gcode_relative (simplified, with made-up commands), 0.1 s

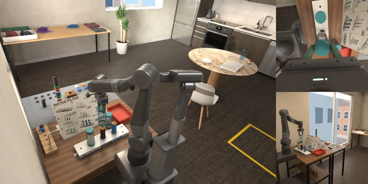R 385 110 339, 0 0 -100, 100 4 0, 57. Base. Camera -510 480 1141, 66 -50 -56, -55 -83 8

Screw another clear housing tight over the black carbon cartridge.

G91 G1 X-0.5 Y-0.4 Z-4.0 A0.0 B0.0 C0.0 S44.6
